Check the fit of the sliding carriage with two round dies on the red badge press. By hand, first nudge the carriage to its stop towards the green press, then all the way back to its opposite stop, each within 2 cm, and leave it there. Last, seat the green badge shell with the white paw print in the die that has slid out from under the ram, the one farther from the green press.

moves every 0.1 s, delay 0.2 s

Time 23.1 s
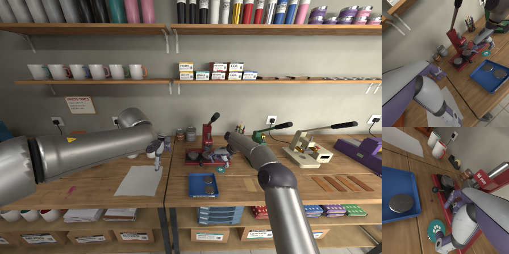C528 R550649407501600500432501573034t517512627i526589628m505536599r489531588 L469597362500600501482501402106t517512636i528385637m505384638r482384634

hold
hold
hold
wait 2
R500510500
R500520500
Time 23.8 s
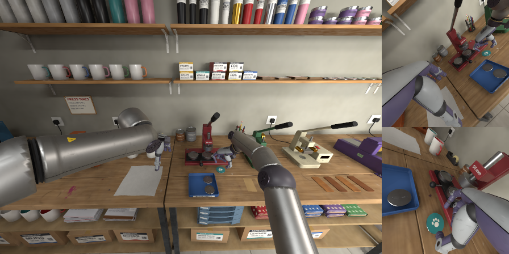C528 R551650408501600499432501574034t517512627i526589628m505536599r489531588 L469597362500600501482501402106t517512636i528385637m506384638r482384634

R500522500
R501518500
R501515500
R500510500
hold
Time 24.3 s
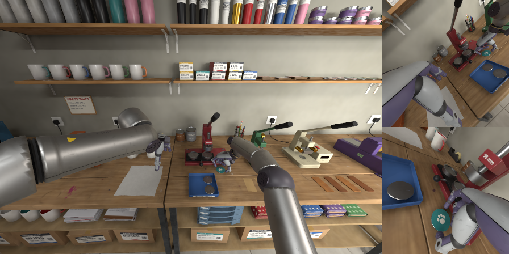C528 R551659408501600499432501574034t517512627i526589628m505536599r489531588 L469597362500600501482501402106t517512636i528385637m505384638r482384634

Ri500501501
hold
Rt500501500
R500506499t500503496i500498495
R500510499t500510489i499492486
R500512500t500513489i499488488
R499508500t500511492i499489493
Rt500498503i500500503m500500499
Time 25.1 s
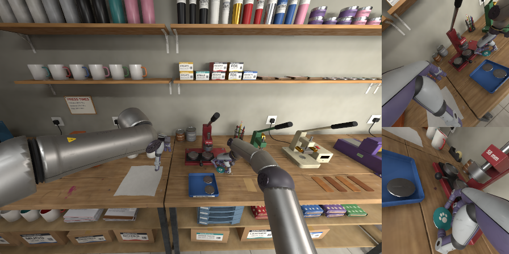C528 R551662408501600499432501574023t517520618i526583616m505536599r489531588 L469597362500600501482501402106t517512636i528385637m506384638r482384634

Rt500499503i500498503m500499496r500499497
Rt501502501i500496500m500498495r500498495
R500506499t501506497i500496495m500498495
Rt501507496i500495494m500498495r500499495
R500505499499500500500m500498495r500499496
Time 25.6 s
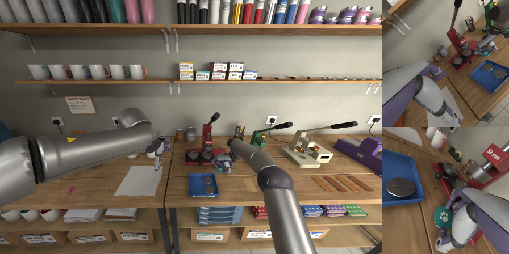C528 R551662408501600500432501574022t517520618i526582615m505534593r489529583 L469597362500600501482501402106t517512636i528385637m505384638r482384634

Rm500499495r500500496
R500502500i500493498m500499496r500500496
R499496500
R499489500t500507499i499492497m500500497r500500496
R499480500t500509498i499491496m500500497
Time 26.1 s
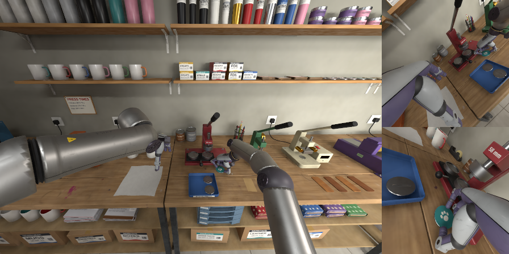C528 R551662408501600499432501574021t517520617i526583614m505533587r489529577 L469597362500600501482501402106t517512636i528385637m506384638r482384634

R496474500
R486470500t501510497i499490496m500499497r500500497
R474469499
R461476499500501500500t501511497i499489495m500500497r500500497
R456487500501504500500
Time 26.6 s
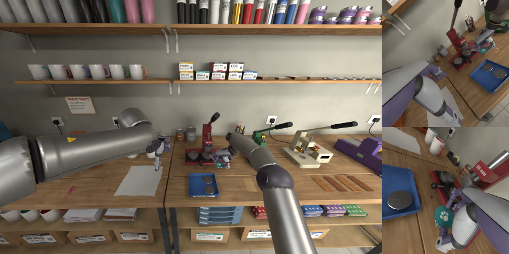C528 R543646408501600499433501574020t517521617i526583615m505532582r489529572 L469597362500600500482501402106t517512636i528385637m506384638r482384634

R456493501502509501500t501511497i499488495m500500498
R460494502504514502500
R465496505505516503500
R469497509505517503500
R474498514505517503500
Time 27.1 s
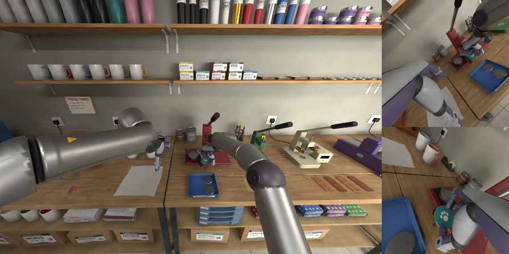C528 R521643410498600504451495587020t517521617i526583615m505532580r489528571 L469597362500600500482501402106t517512636i528385637m505384638r482384634

R476499518505516503500m500500499r500499499
R481501522505516502500
R483502525505517502500
R487503528505516503500
R490504531505515503500
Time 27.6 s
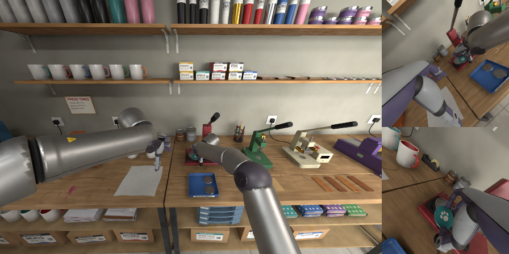C528 R511643420497599513477487596020t517521617i526583615m506532579r489528570 L469597362500600501482501402106t517512636i528385637m505384638r482384634

R494503528504512501500
R497502522503508500500
R499502513502504500500
hold
hold
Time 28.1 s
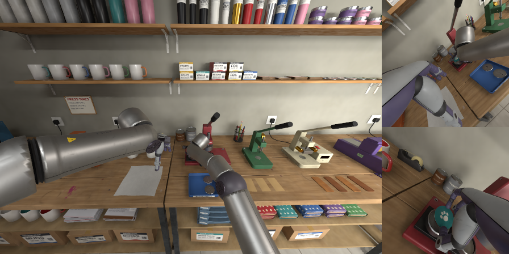C528 R507644432497598519496481598020t517521617i526583615m505532579r489527570 L469597362500600501482501402106t517512636i528385637m506384638r482384634

hold
hold
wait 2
R501504500
R501509500
R501510500
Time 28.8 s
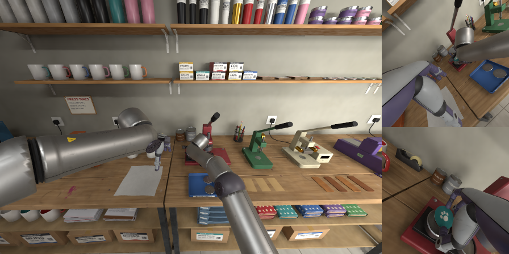C528 R507644432497598519496481598020t517521617i526583615m505532579r489527570 L469597362500600501482501402106t517512636i528385637m505384638r482384634

R501508499
R501506500
R500505500
hold
hold
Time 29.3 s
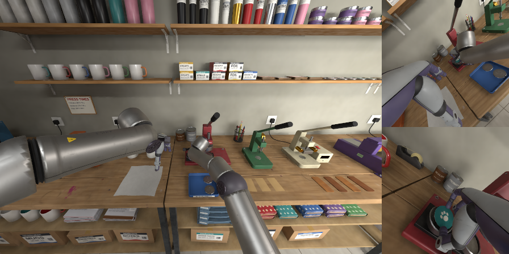C528 R508649432497598519496481598020t517521617i526583615m505532579r489527570 L469597362500600501482501402106t517512636i528385637m506384638r482384634

R500502500t501509498i499491497
R500501500t501503499i500497499
R500499500t500499500i500500501
R500496501t500497501i500501503
R500491501t500496502i500503505
R499487499t499493508i500506511m500501506r500500505
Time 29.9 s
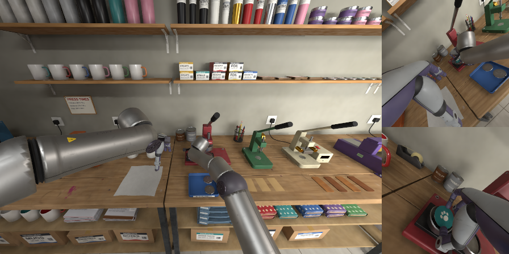C528 R508648432497598519496481598022t517520617i526583616m505532579r489527570 L469597362500600501482501402106t517512636i528385637m505384638r482384634

R499481494t500493510i500506511m500502510r500501510
R499479487m500502510r500501510
R498479476t501499503i500501503m500503510r500502510
R496480465m500502509r500502508
R495480457m500502507r500502506
